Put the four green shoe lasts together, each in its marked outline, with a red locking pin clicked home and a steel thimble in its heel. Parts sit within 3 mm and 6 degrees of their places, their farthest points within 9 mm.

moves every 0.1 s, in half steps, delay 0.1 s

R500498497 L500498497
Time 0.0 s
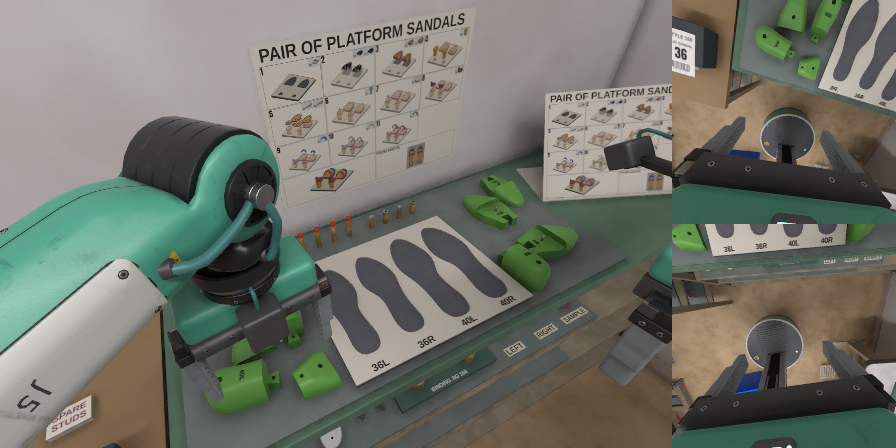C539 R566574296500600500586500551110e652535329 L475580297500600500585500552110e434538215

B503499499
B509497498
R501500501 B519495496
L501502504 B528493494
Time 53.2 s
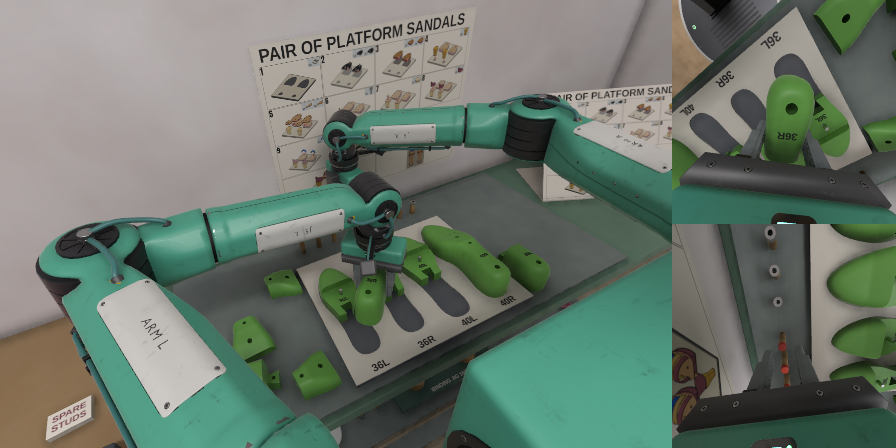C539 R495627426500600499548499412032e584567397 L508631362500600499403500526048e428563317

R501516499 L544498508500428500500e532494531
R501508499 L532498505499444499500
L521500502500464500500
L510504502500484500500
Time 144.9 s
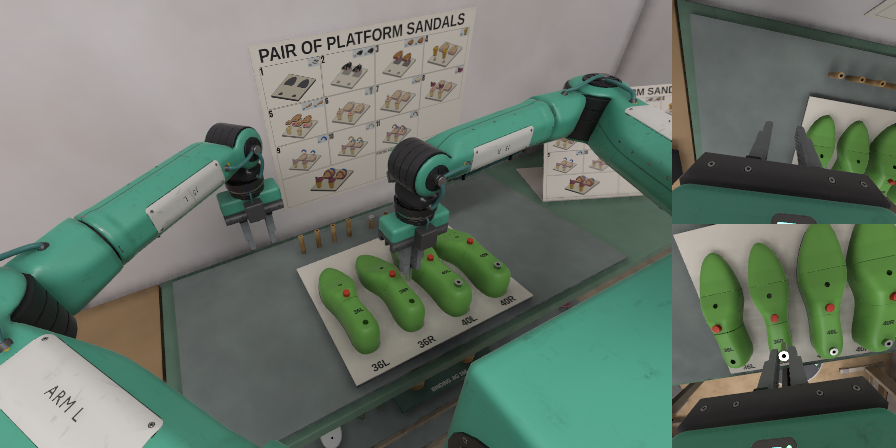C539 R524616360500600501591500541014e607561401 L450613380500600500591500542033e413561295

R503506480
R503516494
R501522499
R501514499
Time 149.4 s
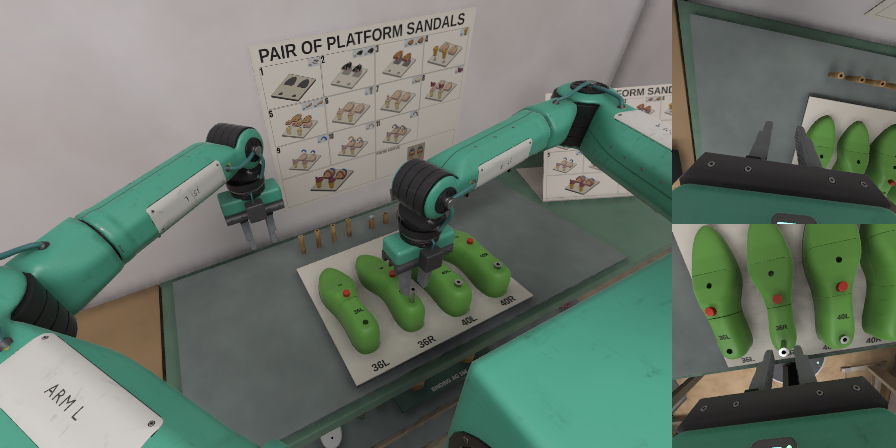C539 R524620354500600501591500542029e604564401 L451613380500600500590500543033e414560296

R501500499
R503502497
R503504497
R501508499e500500500
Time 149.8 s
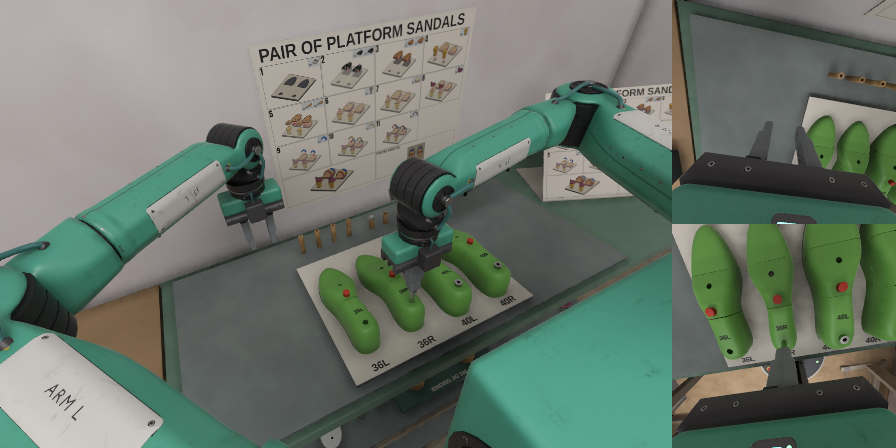C539 R524621354500600500591500542000e604564401 L451613380500600500590500543033e414560296

R501512499
R503516500
R503524500
R503530500
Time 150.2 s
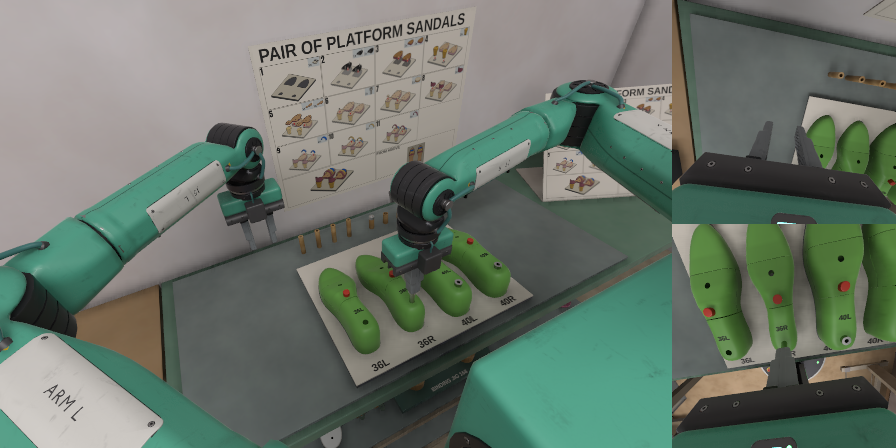C539 R524622354500600501591500542000e604564401 L451613380500600500590500543033e414560296

R503536500
R503538500
R501536499
R501536499
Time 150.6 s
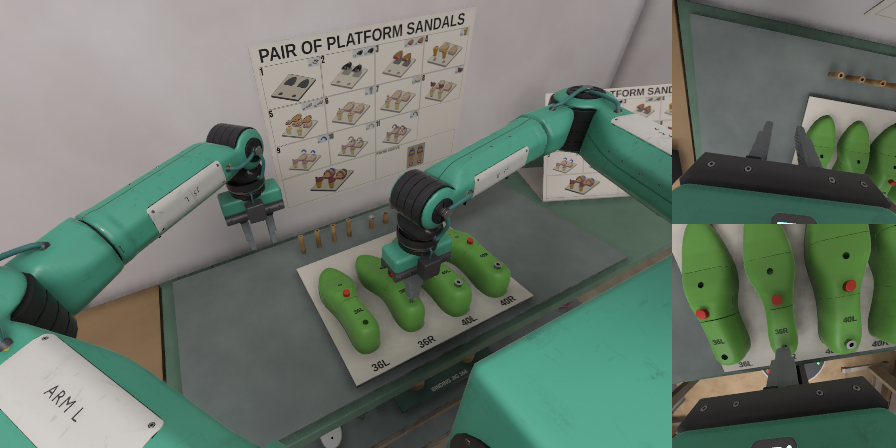C539 R524626354500600500591500542000e604566401 L451613380500600500591500543033e414560296

R503538500
R504530499
hold
hold
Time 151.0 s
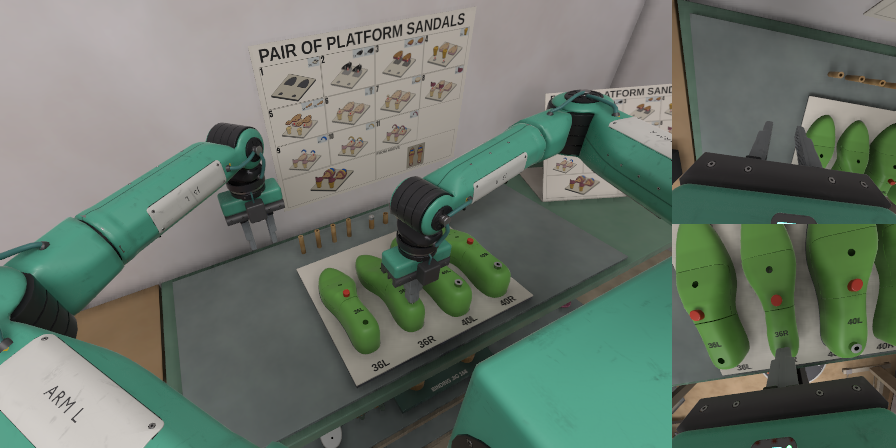C539 R524628354500600501591500542000e603568401 L451612380500600500591500543033e414560296

R504514499 L512500510
R504496499 L528498523
R507462502 L553496544
R514426506 L575496561
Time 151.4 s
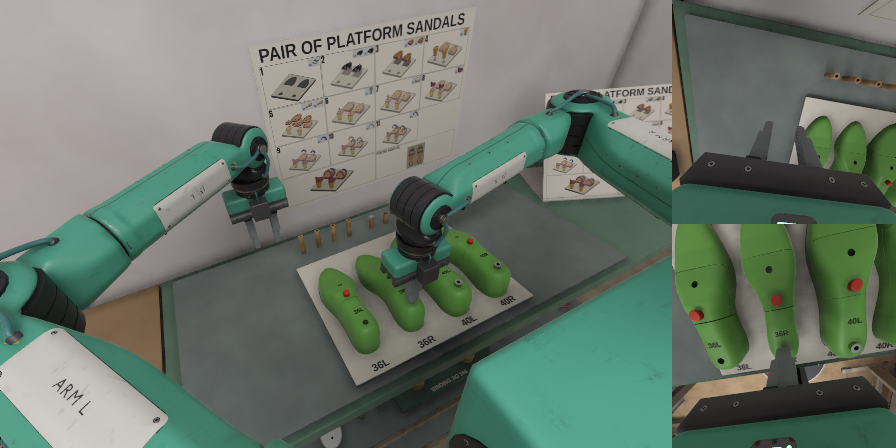C539 R524628355501600500591499542000e603568401 L453613383500600500590500543033e415561299

R536412515 L590496572e566490587
R561420530500500500540e578460501 L596496577
R587446545500500500540e608474497 L597496582
R603472554500500500540e632492491 L597500582
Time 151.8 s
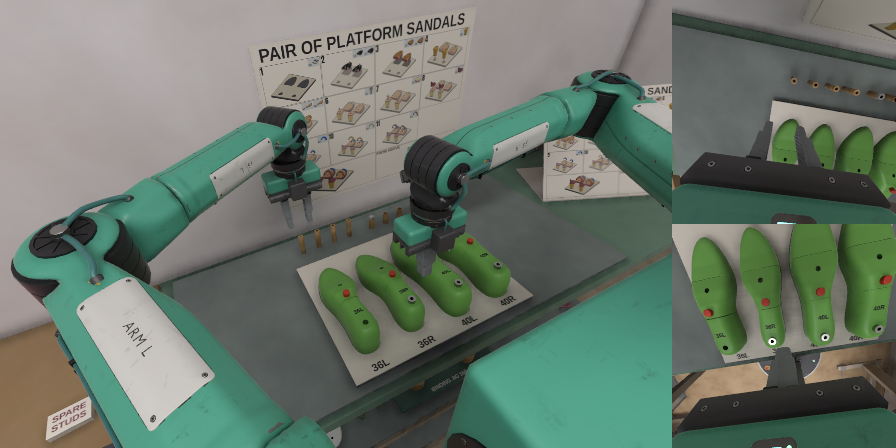C539 R531612358500600500591500542001e613559401 L471613399500600500590500543033e429559316

R610490558500500500540 L596500580
R610496558500500500539 L594500579
R610498555 L594508579
R609498557 L589522576
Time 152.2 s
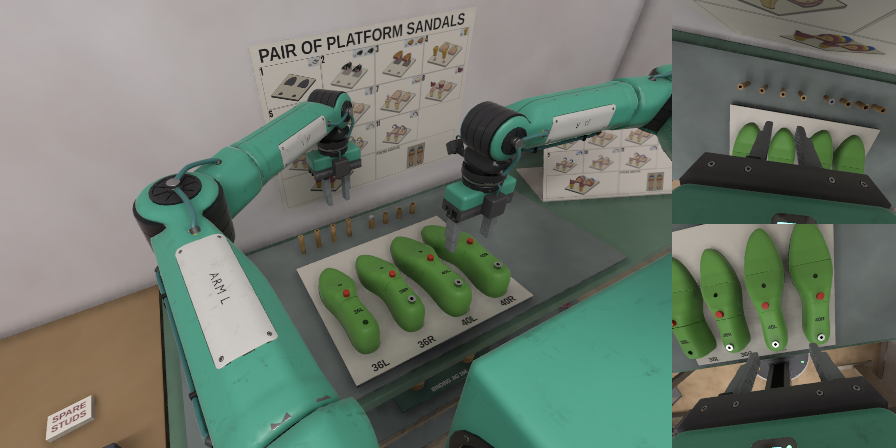C539 R555608371499600500591501542080e644559397 L492613417500600499590500543033e450559334

R609498557e620514441 L575548564
R606500556e609510435 L555572547
R599502552 L530584526
R589504548 L510584510
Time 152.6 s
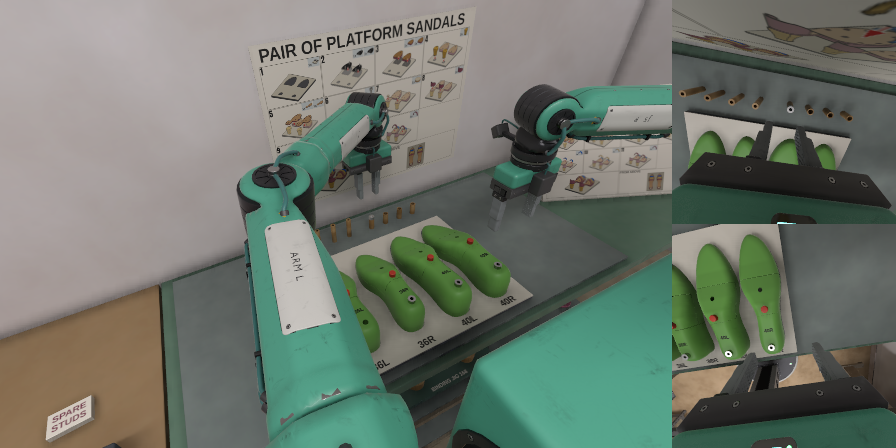C539 R579608385499600500591501542080e672563384 L509622432500600499591501543033e475566345

R566512534 L499566501
R538520519 L497540497
R517514506 L497518497
R504504499
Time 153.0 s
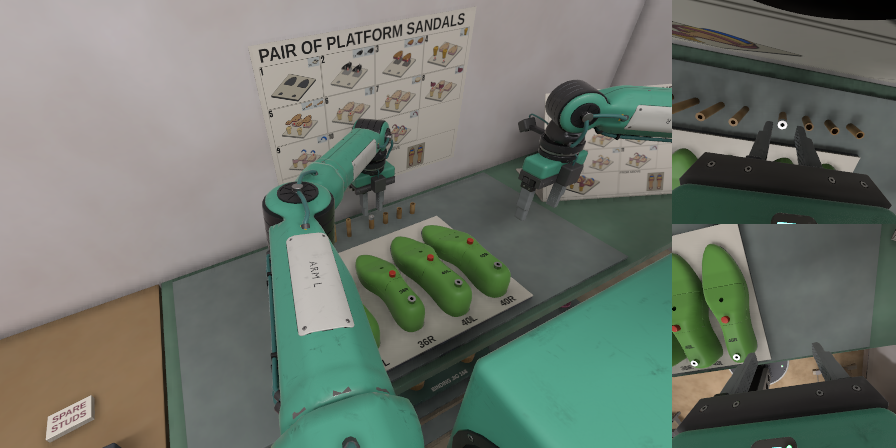C539 R594611393499600500591501542080e685566373 L510637434500600500591500543033e479573346

L499498496
hold
hold
hold
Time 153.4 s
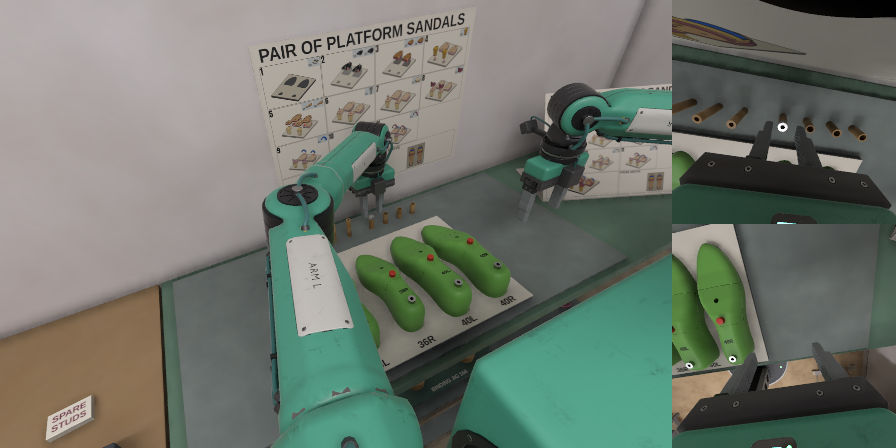C539 R595612393499600500591501542080e686567373 L510638434500600500591500542033e479574346

R497498497 L497496494
R496496496
L496498496
R497498497
L499498496
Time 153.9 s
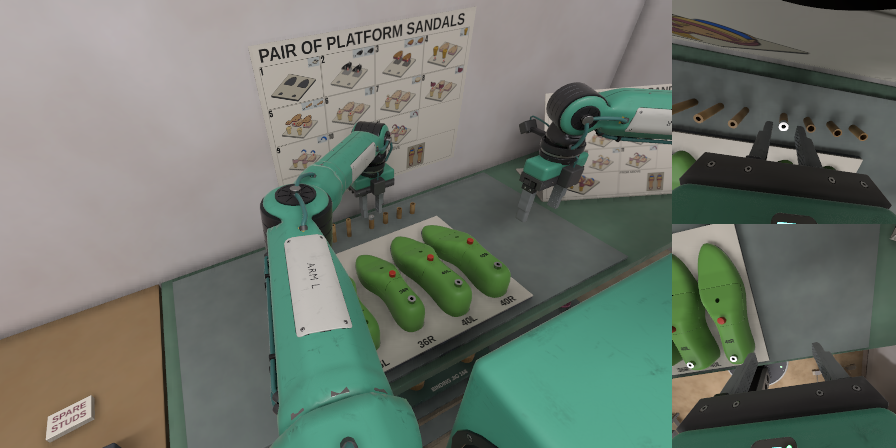C539 R595612393500600500591500542080e685566373 L510637434500600500591500542033e478574346

hold
L499500496
L499504496
L499510496
L497512497
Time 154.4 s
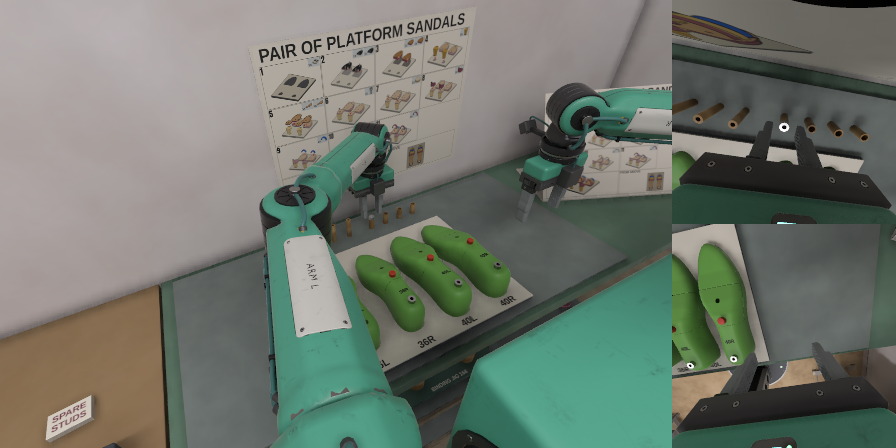C539 R595612393500600500591500542080e685566373 L510638434500600500591500542033e478574346

L497510497
L500506497
L502504496
hold
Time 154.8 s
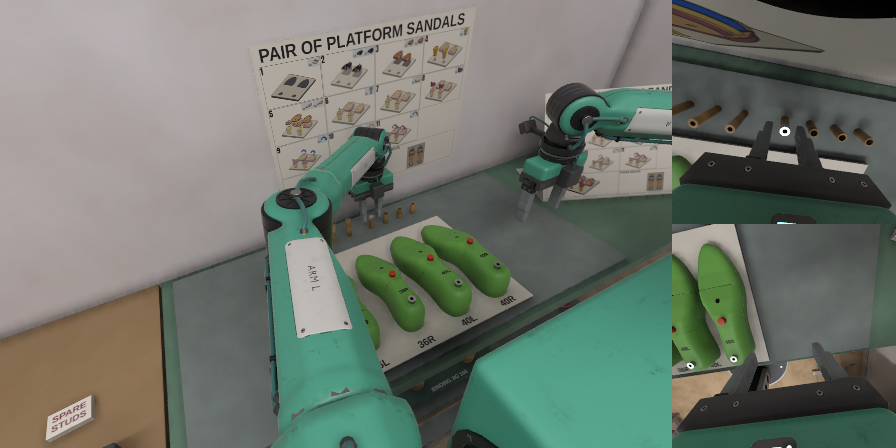C539 R594612393500600500591500542080e685566373 L509641434500600500591500542033e478575346

hold
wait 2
L502498496500500500467
hold
hold
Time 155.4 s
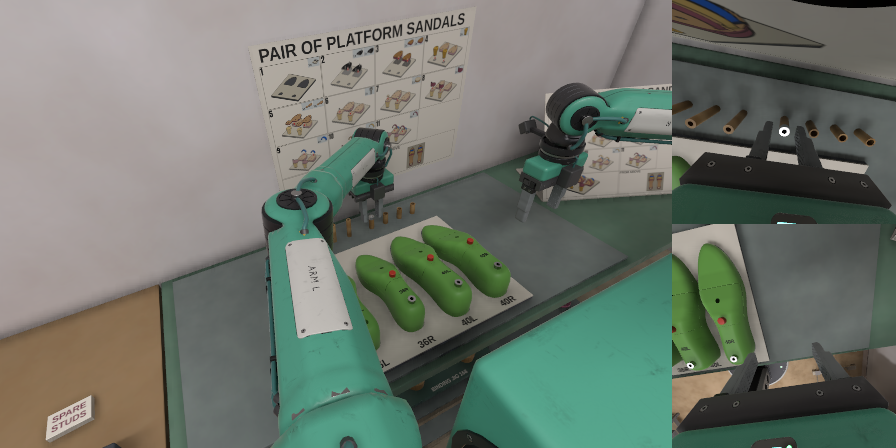C539 R594612393500600500591500542080e685566373 L510641433499600500591500542030e478576346

hold
L499496496
L499486496
L499470496
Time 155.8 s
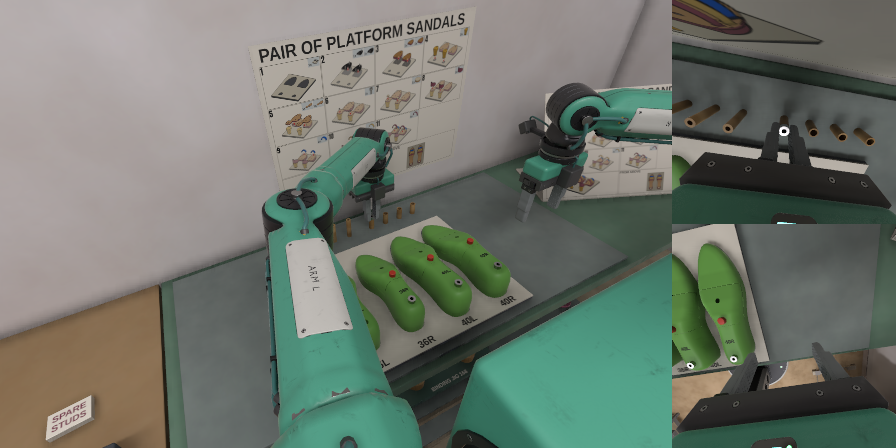C539 R594612393500600500591500542080e685566373 L510641433499600500591500542014e478576346

L499444496
L497426489
L495420469
L492424445
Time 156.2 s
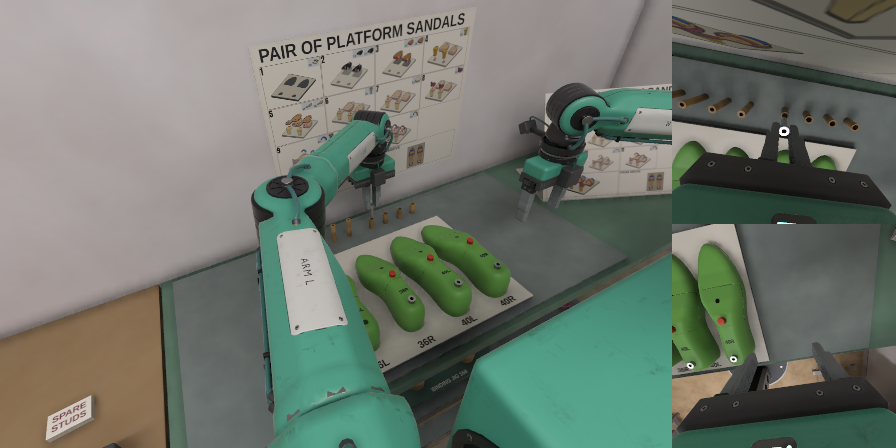C539 R595612393499600500591501542080e685566373 L510628432499600500590501543014e476570346

L488444418
L487468396
L486486384
L486494381
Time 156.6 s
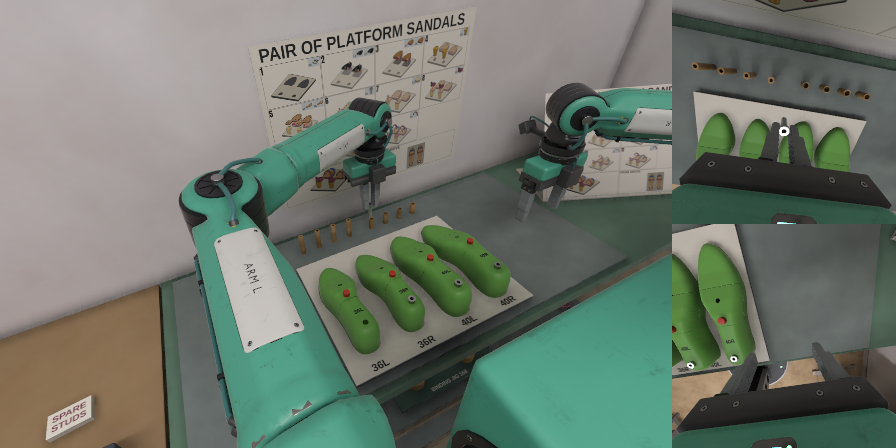C539 R594612393499600500591501542080e685566373 L508618413499600501591500542014e457562338

L486498378
L486500378
L486500378
L486500378
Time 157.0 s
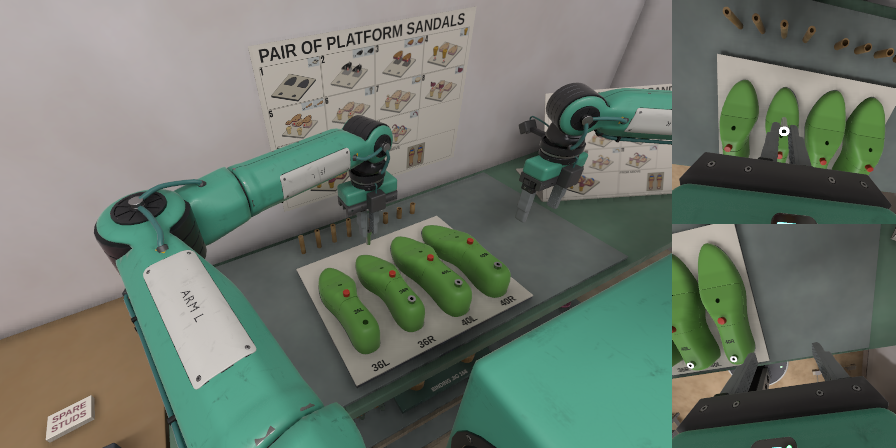C539 R594612393499600500591501542080e685567373 L505618387500600501591500543014e438561326

L486500381
L486500381e450494445
L486500381e451494442
L487500385e460498447
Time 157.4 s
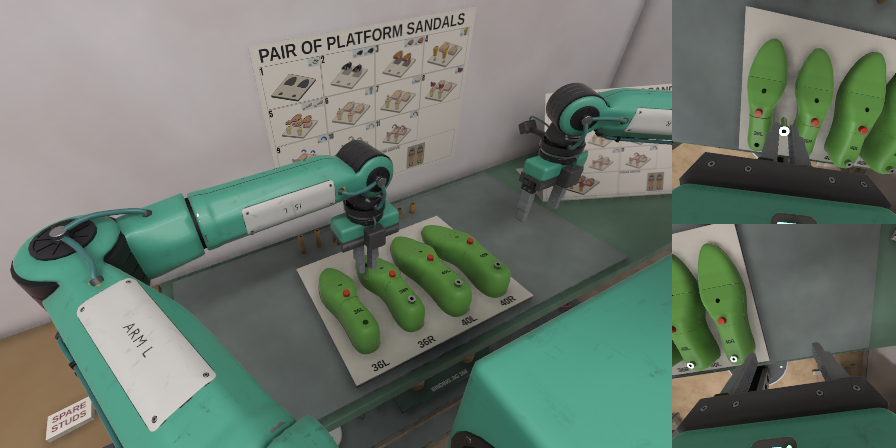C539 R594612393499600500591501542080e685567373 L502618361500600500591500542014e426560313

L490500408e470498457
L493500432
L495502460
L499506482
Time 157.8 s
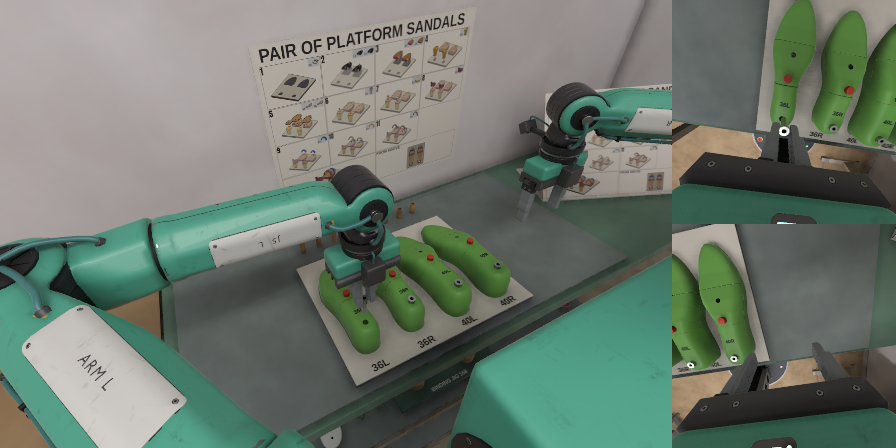C539 R594612393499600500591500542080e685567373 L501618344500600500590500543014e418559303

L500512494
L500516497
L499512499
hold
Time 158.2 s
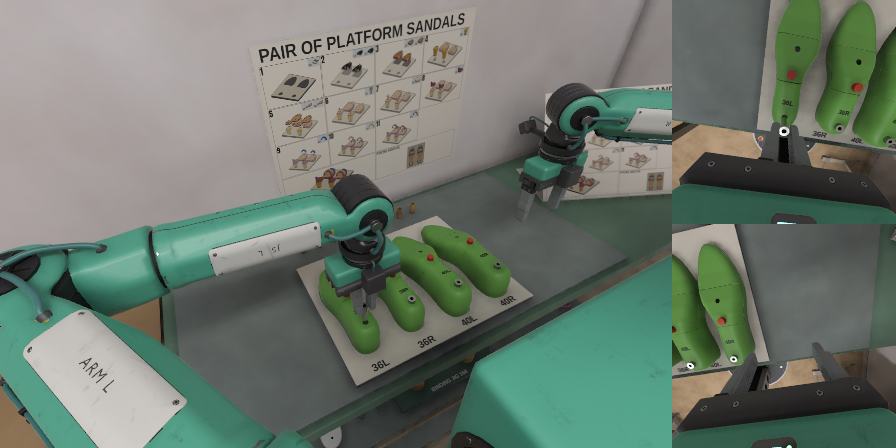C539 R594612393500600500591500542080e685567373 L501621343500600499590500543014e418560303

hold
hold
hold
hold
hold
L500500497
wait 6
L500502497
L500504497499500499500
